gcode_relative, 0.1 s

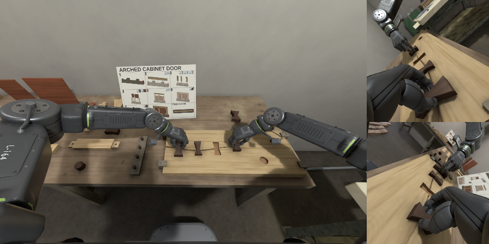R 467 -248 54, 2 1 -100, 0 100 1, 13, tips 13 26 104, 20 52 105, 6 52 106, -9 35 48, -18 35 44. L 457 18 56, -2 -2 -100, -2 100 -2, 15, tips 12 -24 104, 20 -51 105, 5 -52 105, -9 -35 47, -18 -35 43. Base. Head 0 48. Camera 132 -1 586, 67 0 -74, 0 -100 0

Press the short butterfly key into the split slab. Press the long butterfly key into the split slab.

T1 G91 G1 X0.2 Y0.1 Z-3.0 A0.0 B0.0 C0.0 S0.3
T2 G91 G1 X-0.3 Y0.1 Z0.1 A0.0 B0.5 C0.0 S0.1
